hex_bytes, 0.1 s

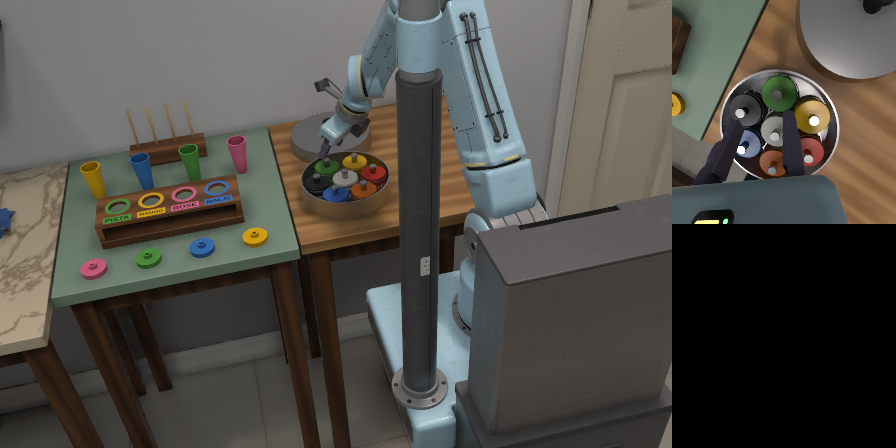R -61 823 1292, -37 90 24, 56 1 83, 48. Base. Camera 1798, -5 63 77, 100 8 0

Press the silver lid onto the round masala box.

88F8DF8447D47E783C568800800800
